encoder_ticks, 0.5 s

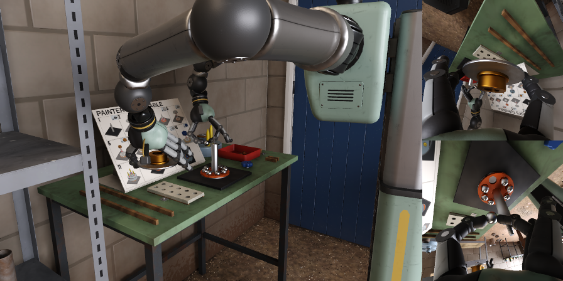R joints 107 23 -125 89 -53 38 -44, 516 -85 125, -29 26 -92, -89 -43 16, 15, tips 0 -18 129, 23 89 140, 0 15 131, -23 77 145. L joints 114 82 -122 117 -52 21 -27, 469 297 168, 17 -56 -81, 92 38 -7, 98, tips 0 59 145, 23 -82 144, 0 -57 147, -23 -82 144. Torso joints 759. Base. Camera -15 979 425, 42 -87 -24, -90 -43 -1
3267,2308,625,3063,1445,2475,1544,15,0,-18,129,23,89,140,0,15,131,-23,77,145,3351,2979,657,3374,1454,2289,1737,98,0,59,145,23,-82,144,0,-57,147,-23,-82,144,759,0,0,2048

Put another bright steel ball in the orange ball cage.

3183,2337,594,3026,1478,2452,1341,1,0,-7,123,23,90,140,0,-4,120,-23,77,145,3353,2982,658,3375,1451,2290,1736,83,0,36,146,23,-83,143,0,-21,144,-23,-83,143,759,0,0,2048
